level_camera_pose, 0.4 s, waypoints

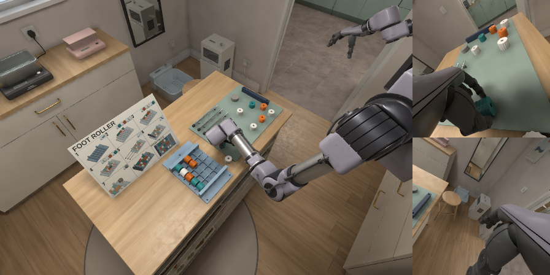R 657 637 986, 0 100 0, -50 0 86, 96, tips 15 -12 123, 26 105 124, 5 106 125, -16 106 122, -40 102 103. L 86 954 647, 3 100 -1, -24 -1 -97, 18, tips 15 -23 124, 22 -67 125, 5 -45 63, -12 -43 55, -28 -40 51. Base. Camera 1837, 0 81 58, 100 0 0
R664659497500600500450500586096t500500500i500500500m500500500r500500500l500500500 L522739412503600499476499403018t500500500i500500500m500500500r500500500l500500500 B500500500

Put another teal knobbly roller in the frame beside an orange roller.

R664659496500600500450500586096 L519733408507600497476499403002t502492499i499507499r500501500
